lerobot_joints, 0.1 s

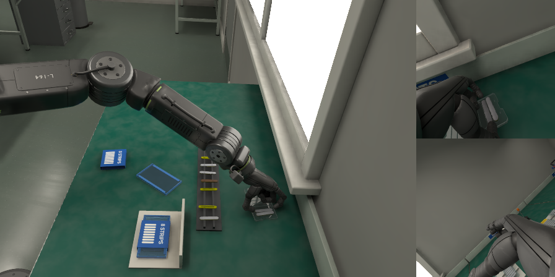R joints 46 43 -32 121 82 -37 74, 486 -30 322, -15 98 -10, 98 16 8, 81, tips 13 -10 103, 18 89 104, 3 90 105, -11 90 102, -24 88 86. L joints 68 89 -99 58 96 -23 46, 410 752 7, 31 -14 -94, -41 -91 0, 30, tips 13 -10 91, 13 -69 92, 5 -36 61, -9 -34 54, -18 -33 49. Torso joints 649. Base. Camera 740 303 630, -63 49 -61, 58 81 5
{"right_j1.pos": 45.6, "right_j2.pos": 42.6, "right_j3.pos": -31.5, "right_j4.pos": 120.6, "right_j5.pos": 82.2, "right_j6.pos": -37.3, "right_j7.pos": 74.2, "right_grip.pos": 100, "right_thumb_x.pos": 12.5, "right_thumb_y.pos": -10.3, "right_thumb_z.pos": 103.3, "right_index_x.pos": 17.8, "right_index_y.pos": 89.0, "right_index_z.pos": 104.3, "right_middle_x.pos": 3.3, "right_middle_y.pos": 89.6, "right_middle_z.pos": 105.3, "right_ring_x.pos": -10.6, "right_ring_y.pos": 89.9, "right_ring_z.pos": 102.2, "right_little_x.pos": -23.6, "right_little_y.pos": 87.9, "right_little_z.pos": 85.8, "left_j1.pos": 67.7, "left_j2.pos": 88.8, "left_j3.pos": -98.8, "left_j4.pos": 57.9, "left_j5.pos": 96.3, "left_j6.pos": -22.7, "left_j7.pos": 45.9, "left_grip.pos": 37, "left_thumb_x.pos": 13.2, "left_thumb_y.pos": -9.9, "left_thumb_z.pos": 90.7, "left_index_x.pos": 13.1, "left_index_y.pos": -68.9, "left_index_z.pos": 91.8, "left_middle_x.pos": 5.2, "left_middle_y.pos": -36.3, "left_middle_z.pos": 61.5, "left_ring_x.pos": -8.6, "left_ring_y.pos": -34.2, "left_ring_z.pos": 54.5, "left_little_x.pos": -18.2, "left_little_y.pos": -32.5, "left_little_z.pos": 49.0, "t1.pos": 648.6, "forward.pos": 0.0, "left.pos": 0.0, "turn_left.pos": 0.0}

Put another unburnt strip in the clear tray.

{"right_j1.pos": 45.6, "right_j2.pos": 42.6, "right_j3.pos": -31.5, "right_j4.pos": 120.7, "right_j5.pos": 82.2, "right_j6.pos": -37.3, "right_j7.pos": 74.2, "right_grip.pos": 100, "right_thumb_x.pos": 12.5, "right_thumb_y.pos": -10.3, "right_thumb_z.pos": 103.3, "right_index_x.pos": 17.8, "right_index_y.pos": 89.0, "right_index_z.pos": 104.3, "right_middle_x.pos": 3.3, "right_middle_y.pos": 89.6, "right_middle_z.pos": 105.3, "right_ring_x.pos": -10.6, "right_ring_y.pos": 89.9, "right_ring_z.pos": 102.2, "right_little_x.pos": -23.6, "right_little_y.pos": 87.8, "right_little_z.pos": 85.8, "left_j1.pos": 68.9, "left_j2.pos": 94.8, "left_j3.pos": -96.8, "left_j4.pos": 69.0, "left_j5.pos": 84.6, "left_j6.pos": -24.9, "left_j7.pos": 55.6, "left_grip.pos": 38, "left_thumb_x.pos": 13.5, "left_thumb_y.pos": -10.4, "left_thumb_z.pos": 90.5, "left_index_x.pos": 13.1, "left_index_y.pos": -68.7, "left_index_z.pos": 91.8, "left_middle_x.pos": 5.2, "left_middle_y.pos": -36.4, "left_middle_z.pos": 61.5, "left_ring_x.pos": -8.9, "left_ring_y.pos": -34.3, "left_ring_z.pos": 54.5, "left_little_x.pos": -18.1, "left_little_y.pos": -32.4, "left_little_z.pos": 49.2, "t1.pos": 648.6, "forward.pos": -0.1, "left.pos": 0.1, "turn_left.pos": 0.0}
